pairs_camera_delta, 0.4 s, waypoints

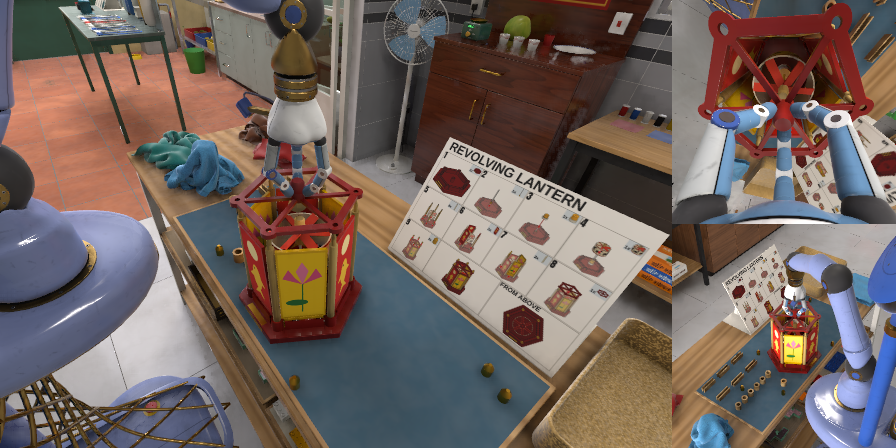R -63 -63 587, -5 79 61, 80 -34 49, 18, tips 0 -18 146, 14 8 146, -14 8 146. Base. Camera 1396, 4 -79 -62

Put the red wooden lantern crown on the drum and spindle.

position x=+2 y=+4 z=+0 rotation rx=+0.3 ry=+0.6 rz=+1.7 grip=-15 thumb thumb_x=+0 thumb_y=+18 thumb_z=-9 index index_x=-21 index_y=-14 index_z=-15 middle middle_x=+20 middle_y=-14 middle_z=-13 | base forward=+0 left=+0 turn_left=+0.0
